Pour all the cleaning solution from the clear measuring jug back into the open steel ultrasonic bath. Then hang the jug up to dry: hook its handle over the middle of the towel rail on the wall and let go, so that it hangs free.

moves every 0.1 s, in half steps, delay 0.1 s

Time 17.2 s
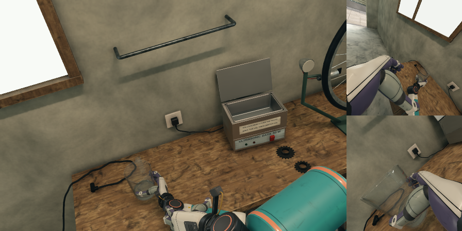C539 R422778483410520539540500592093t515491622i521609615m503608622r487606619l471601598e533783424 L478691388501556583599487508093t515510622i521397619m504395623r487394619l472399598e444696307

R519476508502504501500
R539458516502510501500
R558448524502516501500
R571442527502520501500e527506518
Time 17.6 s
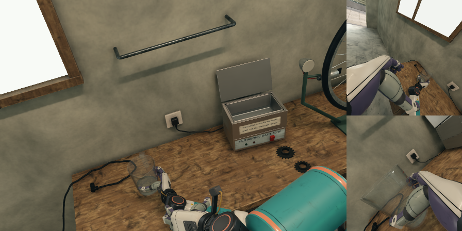C539 R428771487412519544545499589093t515491622i521609615m503608622r487607619l471601598e535783425 L477691389501556583599487508093t515510622i521397619m504395623r487394619l472399598e444696307

R578442530502522501500t500530501m501482502r500496501e530502527
R582442532503522499500e527502525
R582444535501522498500e524502518
R582446535502522497500e521500516
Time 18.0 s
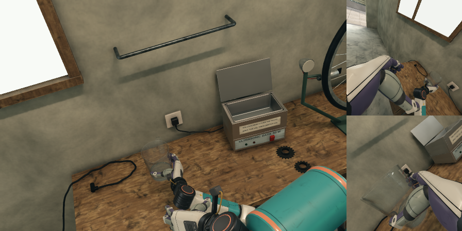C539 R446760494421519558558498581093t515491622i521609615m503608622r487606619l471601598e541784429 L477691388501556583599487508093t515510622i521397619m504395623r487394619l472399598e444696307

R584448536502522497500e520498518
R585450534502524497500t499530501r500494502e518498519
R584452536503524495500e517496521
R586452537503524495500e518494524
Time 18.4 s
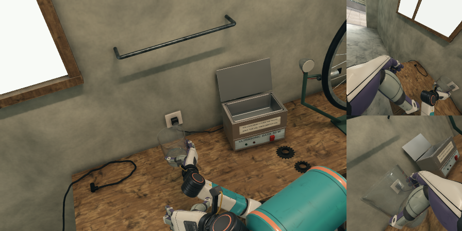C539 R462750501430521569570496572093t515491622i521609615m503608622r487606619l471601598e545784433 L477691388501556583599487508093t515510622i521397619m504395623r487394619l472399598e444696307

R587454538502524494500e520492525
R586456537503522492500e521490526
R586458537503522492500e523488527
R587460538504524491500e525488528
